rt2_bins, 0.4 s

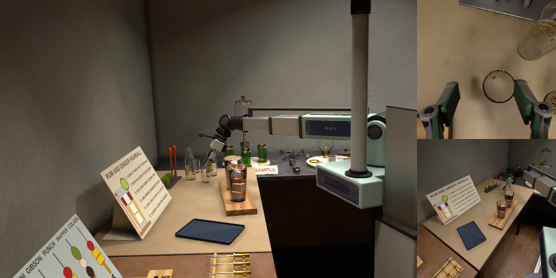R 670 511 95, 9 51 -86, 98 -20 -1, 67. Base. Camera -1237 1023 614, 95 -26 -20, -28 -96 -6

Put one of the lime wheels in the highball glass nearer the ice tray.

0 117 191 147 89 140 106 200 128 128 128
